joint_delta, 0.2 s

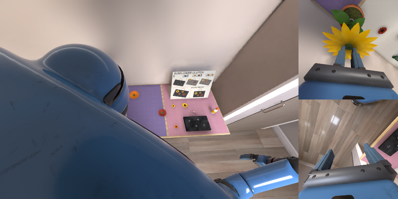R joints 26 18 94 0 -112 -26, 488 -416 236, 0 0 -100, 0 100 0, 94. L joints 81 37 65 1 -76 -3, 191 863 261, 9 41 -91, -98 21 0, 21. Torso joints 845. Base. Head 45 60. Camera 77 47 954, 35 35 -87, 71 -71 0

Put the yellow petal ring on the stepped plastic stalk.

L500499488500514500479 B500500500
